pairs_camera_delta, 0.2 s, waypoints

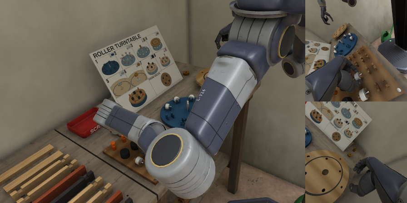R 352 -252 1207, 9 84 53, -86 -20 46, 40, tips 15 20 124, 24 74 125, 6 74 125, -10 40 66, -21 39 60. L -10 161 840, 9 84 53, -64 46 -62, 11, tips 15 -28 125, 15 -63 126, 6 -43 68, -10 -41 61, -22 -41 55. Base. Camera 1413, -9 -84 -53

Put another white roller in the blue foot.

R: position x=+0 y=+0 z=+0 grip=+1 thumb thumb_x=-1 thumb_y=-1 thumb_z=+0 index index_x=+1 index_y=+0 index_z=+0 middle middle_x=+0 middle_y=+0 middle_z=+0 ring ring_x=+0 ring_y=+1 ring_z=+0 little little_x=+0 little_y=+0 little_z=+0 | L: position x=-1 y=-11 z=-6 rotation rx=-0.3 ry=-0.2 rz=-0.1 grip=-11 thumb thumb_x=+0 thumb_y=-5 thumb_z=-1 index index_x=+0 index_y=+4 index_z=-1 middle middle_x=+0 middle_y=+0 middle_z=-1 ring ring_x=+0 ring_y=+0 ring_z=+0 little little_x=+0 little_y=+0 little_z=+0 | base forward=+0 left=+0 turn_left=+0.0
